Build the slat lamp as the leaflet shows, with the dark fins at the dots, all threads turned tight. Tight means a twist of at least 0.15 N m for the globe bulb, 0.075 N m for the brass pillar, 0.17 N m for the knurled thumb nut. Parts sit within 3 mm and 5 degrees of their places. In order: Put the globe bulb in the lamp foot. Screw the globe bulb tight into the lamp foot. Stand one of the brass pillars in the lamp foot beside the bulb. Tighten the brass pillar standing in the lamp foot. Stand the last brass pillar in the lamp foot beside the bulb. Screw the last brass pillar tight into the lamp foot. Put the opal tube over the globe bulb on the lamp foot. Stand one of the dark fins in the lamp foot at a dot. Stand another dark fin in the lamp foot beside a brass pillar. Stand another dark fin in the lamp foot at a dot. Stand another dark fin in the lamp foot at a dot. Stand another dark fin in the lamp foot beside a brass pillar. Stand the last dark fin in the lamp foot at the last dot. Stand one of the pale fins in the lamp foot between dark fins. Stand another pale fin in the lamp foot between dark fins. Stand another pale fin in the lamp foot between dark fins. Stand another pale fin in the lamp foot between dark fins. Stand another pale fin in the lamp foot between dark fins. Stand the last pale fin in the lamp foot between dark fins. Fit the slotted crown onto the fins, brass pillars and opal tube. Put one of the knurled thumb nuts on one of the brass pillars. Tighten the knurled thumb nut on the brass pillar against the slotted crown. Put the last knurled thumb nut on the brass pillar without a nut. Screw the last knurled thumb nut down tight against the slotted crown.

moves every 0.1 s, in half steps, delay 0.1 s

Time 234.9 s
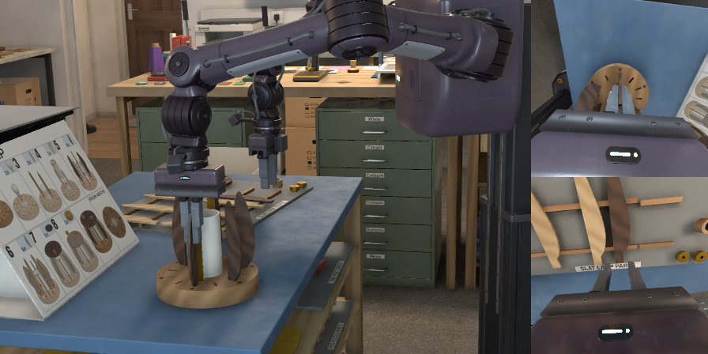C513 R501626757500600500544500590031e543530811 L467612610500600500403500526004e536521591

R500522500
R500534500500502500500
R500536500
R502534499e488518495 L502498499
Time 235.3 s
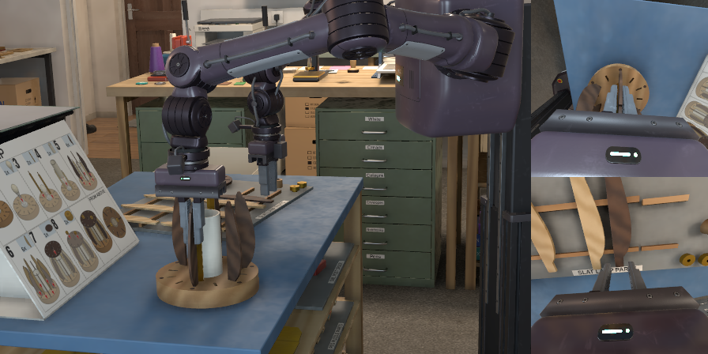C513 R501631757500600500544500590031e541531810 L467612610500600500403500526008e536521591

R502524499
R502512499500500500469
hold
hold
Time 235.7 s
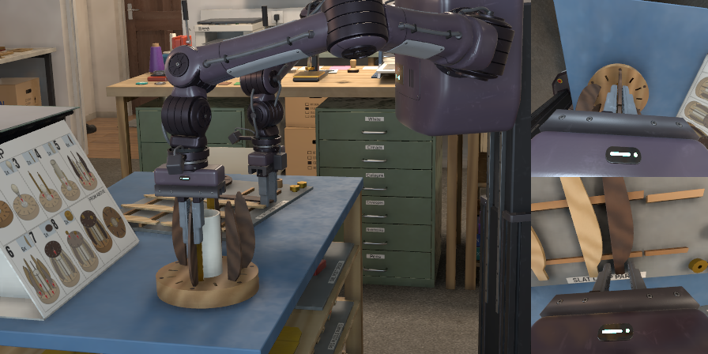C513 R501637757500600500544500590031e540534810 L467612610500600499403500526008e536520591

hold
hold
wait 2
R502494499 L502496493
R502486499 L500492485
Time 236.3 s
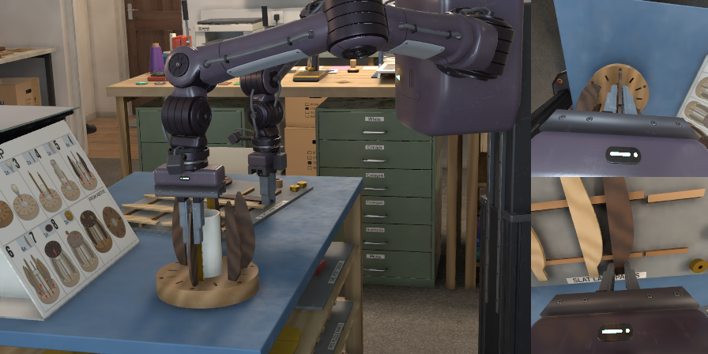C513 R501637757500600500544500590017e540534810 L467612610500600500403500526008e536520591

R503474497498498501500 L495482470
R502466493496494501500 L492474459
R497466482491484505500 L491472455
R491470469483474507500 L490472459501502502500
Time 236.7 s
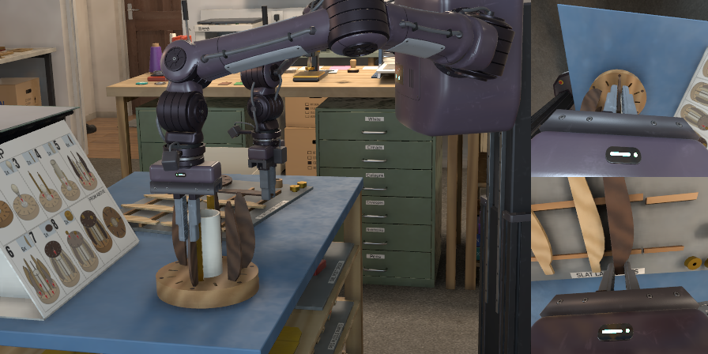C513 R501632756500600499542501591017e542533811 L465608604500600500403500526008e537519590

R489480457478464509500 L488466474504508505500
R485486448472458512500 L487458491508516506518
R484490444469456515500 L486448508515526508500
R484490444470456517500 L487438527520534511500
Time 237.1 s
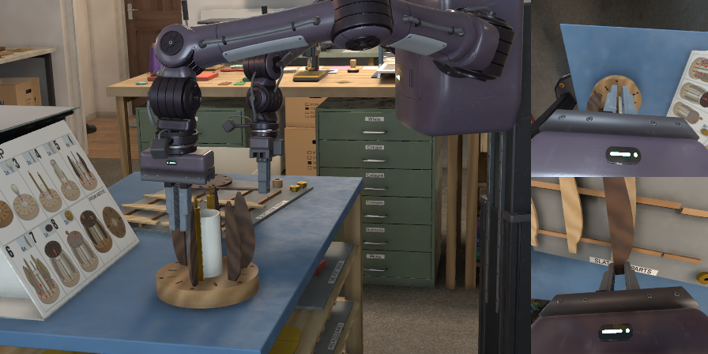C513 R498627747496598482517519597017e546533813 L462601598497600503405496532008e538517590

R486490444470458517500 L494440552522538512500
R486490444470458519500 L503448572522538510500
R486492444470458519500 L511462588521536506500e499486511
R486492444470458519500e481502493 L516472604521534502500
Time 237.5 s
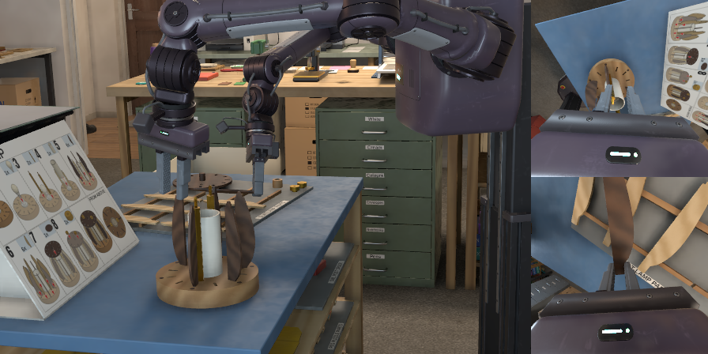C513 R494626735493591458481540590017e547535814 L460588609492598520418482555026e541513588

R488494445470458519500e473498487 L520482611520532498500
R488492445471458521500 L521488613520530496500
R494492443470456519500 L523496612521532494500
R494492445470456517500 L521500608521534494500
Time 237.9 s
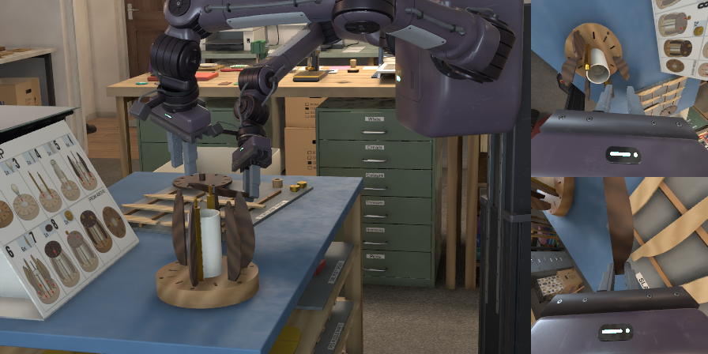C513 R491624722498578437448553567017e543536812 L464584633500593536434473570026e539511592

R493492448470456519500 L519504607522536491500
R493490448470456519500 L518508605522536489500
R491490448470458519500 L517512601522536491500
R492490450472462519500 L519514594521534492500
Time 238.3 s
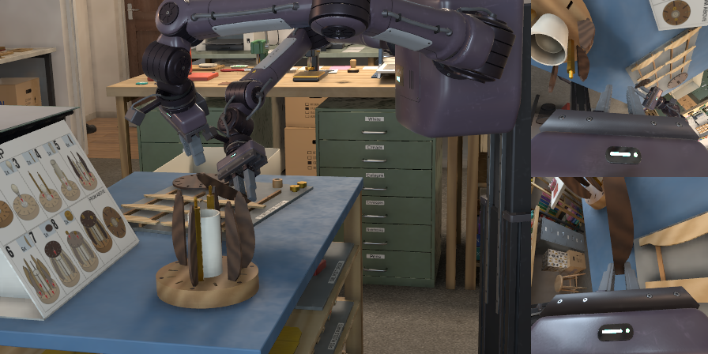C513 R489623710513562423423555531017e533538805 L467585657517586549453464580026e530514604

R493492454476468518500 L519512578517528495500
R493492462480476516500 L518510559515522495500
R497494476486484510500 L515506535510514497500
R500496487493492506500 L509502516504506501500
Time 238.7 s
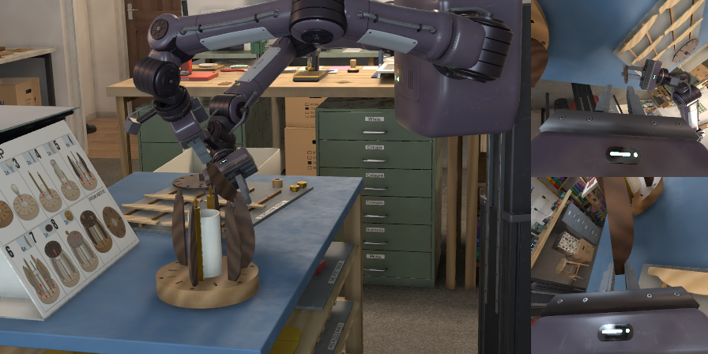C513 R486621701526549417412547500017e525541797 L470588675533577554469455584026e524517619

L506500505502502499500
R501498498
hold
hold
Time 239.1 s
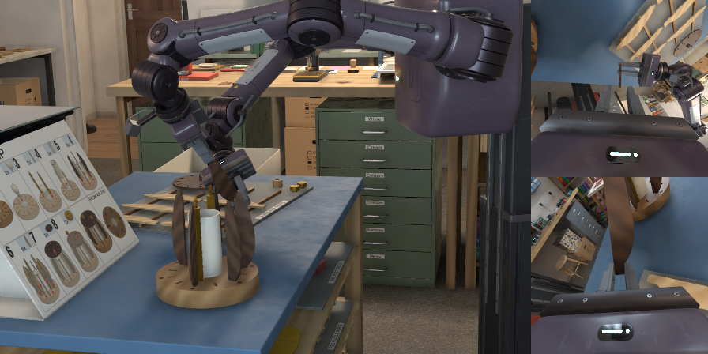C513 R486621699528547416411545496017e524541796 L470588678536576555472453584026e524518621

L507502502
L510508505
L517520514
L521532523
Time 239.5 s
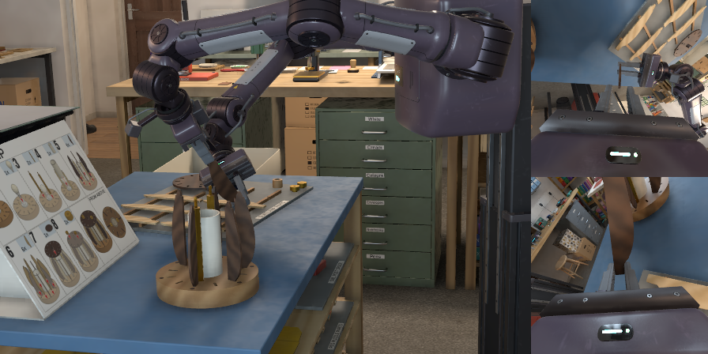C513 R486621699528547416411545496017e523541796 L471589679535576554472453584026e524518621

L523540529
L526542530
L525540528
L521532523502500501500
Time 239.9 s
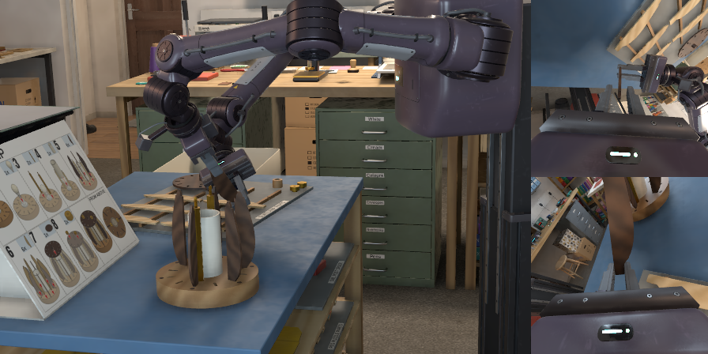C513 R486621699528547416411545496017e523541796 L475598685536576554472453584026e523524619

L515520514
L508510506500500500474
L507504502
hold
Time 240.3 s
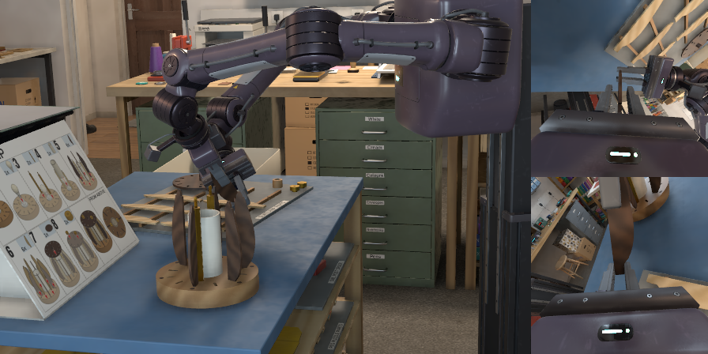C513 R486621699528547416411545496017e523541796 L477603689535576555472453584026e522528618

hold
hold
L503498497
R503498497500500500514
hold
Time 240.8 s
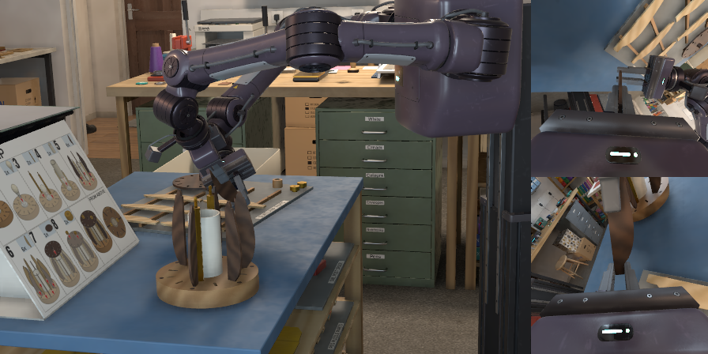C513 R486621699528547416411545496017e523541796 L478603689536576555472453584004e522529618

hold
hold
hold
R502498499
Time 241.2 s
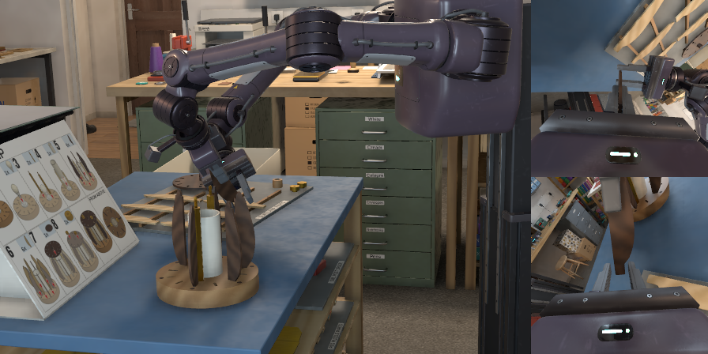C513 R486621699528547416411545496031e523541796 L478603689536576555472453584004e522528618

hold
R501496504
R499492511 L503498497
R496486522502500499500 L499492488497498505500
R494484531505502496500 L491486476495494512500
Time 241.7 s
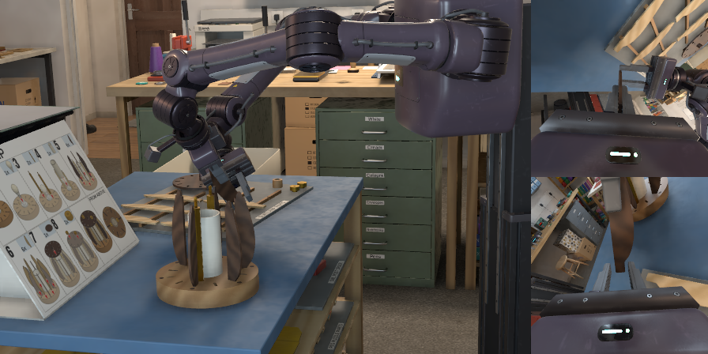C513 R485620701528547416411545496031e524541796 L477603688535576555472453584004e522528618

R499488538514508490500 L478476452490490522500
R504492541524516482500 L465468431484488532500
R512500540532522476500 L456462421481488541500
R516508541540528472500 L450462415476488545500
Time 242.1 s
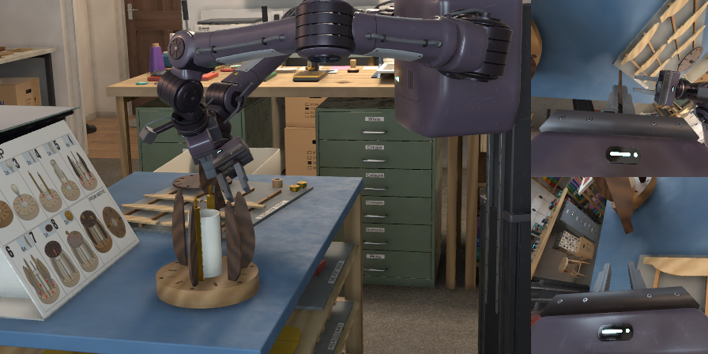C513 R485618710526556421416553510031e527537800 L471598677515586549475456586004e526524607

R516510541544534472500e509472510 L447466411474488545500
R516510541544536472500 L445470412472490548500
R516510539543538475500 L446470410470490546500e529468471
R515510537544540479500 L451470406467490543500e529468477
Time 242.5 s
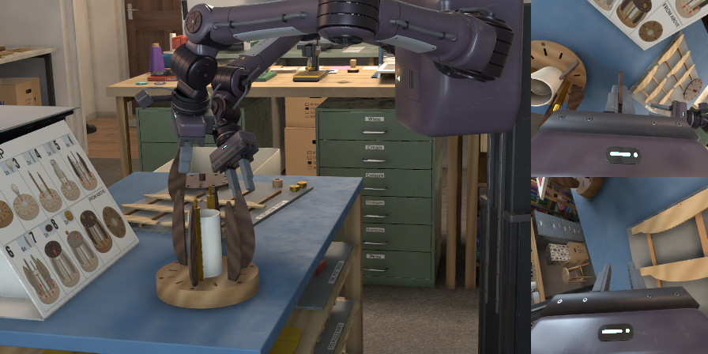C513 R488620719521574436437560549031e531531803 L458591657479593530481466592004e534516596

R515508537542544481500 L460474401464488542500e527474478
R515508537541546482500 L472478398464486540500e526482476
R514508540540546486500 L487488398464486534500e526488476
R514508540538548489500 L500504402468488526500e520498477
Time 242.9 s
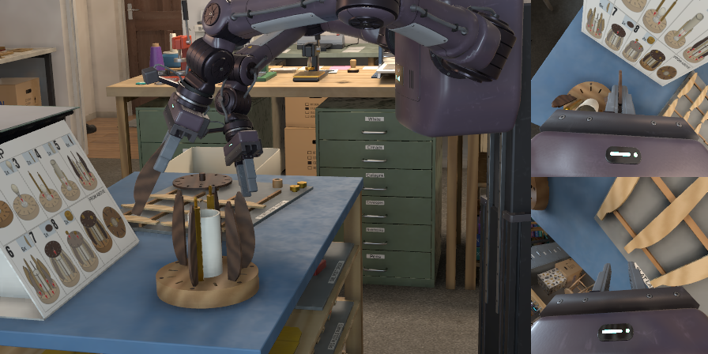C513 R491623728514589457468545583031e533529804 L450585636450586502480487597004e541509590

R513506538537552491500 L510522422481490506500e507504490
R515506537536552494500 L516538447492492481500
R514506540534554496500 L515552473502496458500
R512506542531554499500 L517560493510500443500
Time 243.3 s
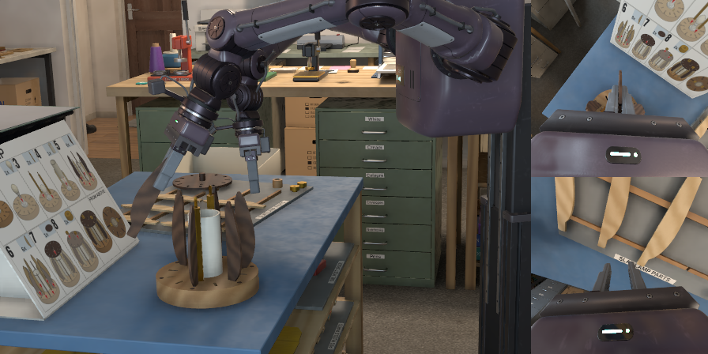C513 R494624737506598479506520598031e533527804 L452592620453588488474499596004e544509587

R514506540528548502500 L518554503515500439500
R514504533524542503500 L518544505515500445500
R510502520516528504500 L514528506510500464500
R507500510509514502500 L511514503505500480500
